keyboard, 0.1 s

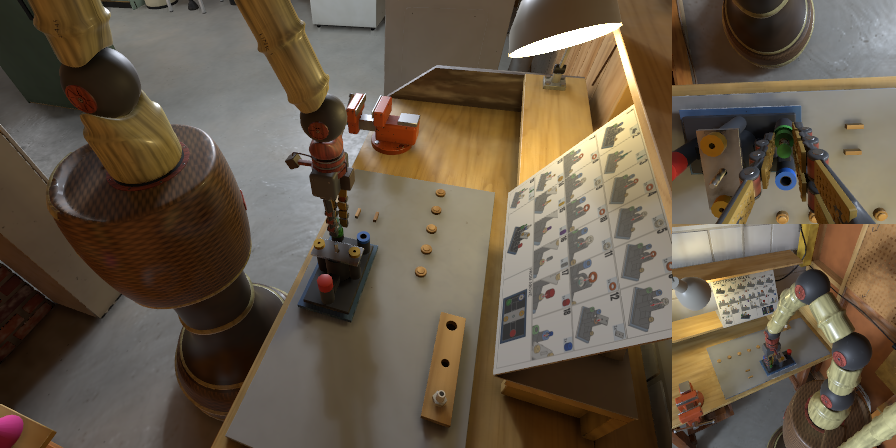R -51 630 566, 0 100 0, 34 0 94, 22. Base. Camera 1522, -6 74 67, 100 8 0

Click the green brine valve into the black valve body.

> z13
